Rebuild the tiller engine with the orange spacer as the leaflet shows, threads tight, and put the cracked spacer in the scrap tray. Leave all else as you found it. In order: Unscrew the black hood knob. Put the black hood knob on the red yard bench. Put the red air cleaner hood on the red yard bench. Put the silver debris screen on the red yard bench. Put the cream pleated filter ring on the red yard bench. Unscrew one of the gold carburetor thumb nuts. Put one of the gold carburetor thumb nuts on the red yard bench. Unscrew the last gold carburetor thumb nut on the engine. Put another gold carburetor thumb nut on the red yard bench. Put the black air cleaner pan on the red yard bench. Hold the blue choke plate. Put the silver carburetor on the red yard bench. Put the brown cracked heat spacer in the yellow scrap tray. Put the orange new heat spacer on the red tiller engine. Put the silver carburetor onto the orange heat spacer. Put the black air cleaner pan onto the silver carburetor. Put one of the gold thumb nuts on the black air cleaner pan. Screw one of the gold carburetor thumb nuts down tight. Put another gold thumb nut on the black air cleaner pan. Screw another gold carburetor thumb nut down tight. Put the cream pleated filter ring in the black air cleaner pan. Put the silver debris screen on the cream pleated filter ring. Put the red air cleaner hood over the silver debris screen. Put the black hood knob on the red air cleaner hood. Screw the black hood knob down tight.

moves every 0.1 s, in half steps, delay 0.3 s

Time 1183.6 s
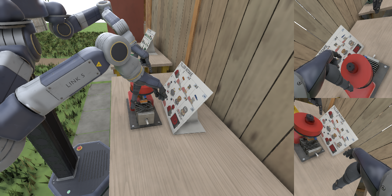C534 R500569352500600501580500560096t515488623i521606624m504607626r487607622l472605602e427547286 L492570433500600500403500526071t515512623i515395624m506456574r490460566l479461560e431500507

L461500606e399520553
L460500604500498500500e396508541
L460498604e395506529
L462498603
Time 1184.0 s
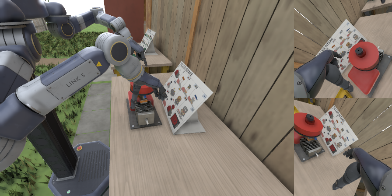C534 R500569352500600501580500560096t515488623i521606624m504607626r487607622l472605602e427548286 L485569454500600500403500525071t515512623i515395624m506456574r490460566l479461560e414507521

L462500600501498502500
L465500594
L468498583e432514501
L474498567e447510499
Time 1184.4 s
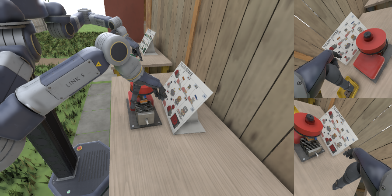C534 R500569352500600501580500560096t515488623i521606624m504607626r487607622l472605602e427548286 L477569477500600500403500524071t515512623i515395624m506456574r490460566l479461560e390510529

L478500555e458512498
L484500541500498500500e470510498
L488500526
L494500513
